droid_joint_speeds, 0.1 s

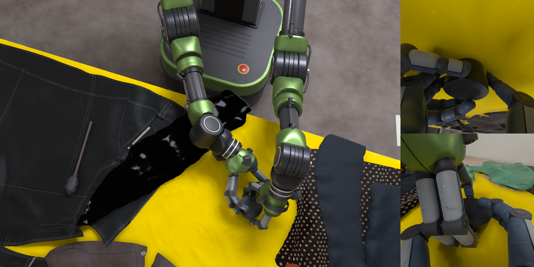R joints -30 61 35 64 -50 24, 816 311 39, 80 55 -23, 59 -79 15, 49, tips 0 -31 145, 12 26 145, -12 44 147. L joints 12 61 57 9 -77 -157, 824 311 19, 11 -37 -92, 91 42 -6, 52, tips 0 36 145, 12 -34 146, -12 -34 146. Torso joints 226. Camera 1182 262 1398, -35 -10 -93, -31 95 1

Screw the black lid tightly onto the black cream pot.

[-0.36, -0.12, 0.28, -1.53, 0.95, 1.63, 0.77, 0.000, 0.020, 0.003, 0.000, -0.024, -0.001, 0.000, -0.026, -0.011, 0.00, 0.00, -0.01, 0.00, 0.01, 0.00, 0.70, 0.000, 0.000, 0.000, 0.000, 0.000, 0.000, 0.000, 0.000, 0.000, 0.001]
